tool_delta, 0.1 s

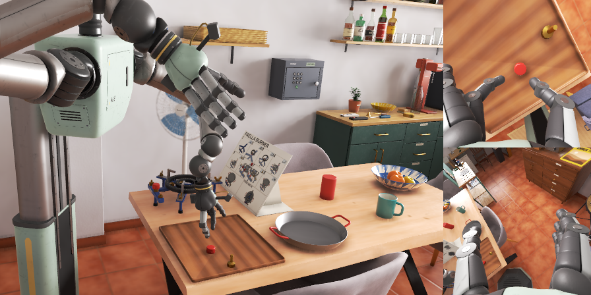R 32 149 759, 80 60 1, -13 19 -97, 126, tips 0 -75 145, 23 74 147, 0 74 147, -23 74 147. L 1 701 1295, 19 98 -6, -29 0 -96, 43, tips 0 31 145, 23 -102 129, 0 -29 147, -23 -101 131. Base. Camera 789, 2 29 96, 100 -6 0

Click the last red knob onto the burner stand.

R500499500500500500500 L503507521499502507501t500500500i500501501m500500500r500498498 B500500500
